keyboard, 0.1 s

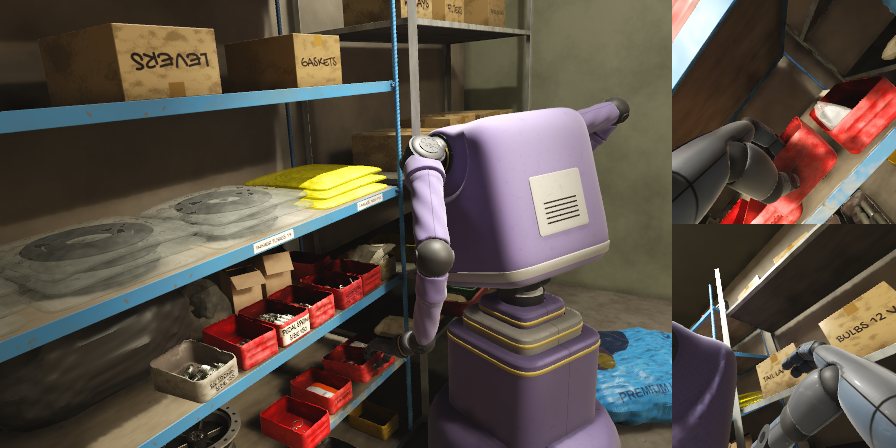R 599 326 1789, -79 6 -61, -51 -62 60, 83, tips 17 -11 104, 26 92 107, 7 92 107. L 51 804 1350, -42 90 15, 69 42 -59, 2, tips 17 -30 106, 26 -47 107, 7 -48 107. Camera 898, -2 26 96, 100 8 0

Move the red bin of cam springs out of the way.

L> a13 f1 w11 x2
